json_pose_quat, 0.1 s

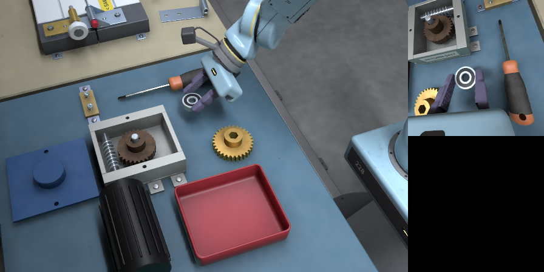R 502 -239 51, 75 0 -66, 0 -100 0, 38. Camera 695 354 698, -22 -58 -78, -94 35 0
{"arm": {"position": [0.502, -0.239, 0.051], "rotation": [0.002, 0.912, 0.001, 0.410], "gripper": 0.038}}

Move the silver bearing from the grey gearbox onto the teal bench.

{"arm": {"position": [0.502, -0.239, 0.024], "gripper": 0.026}}
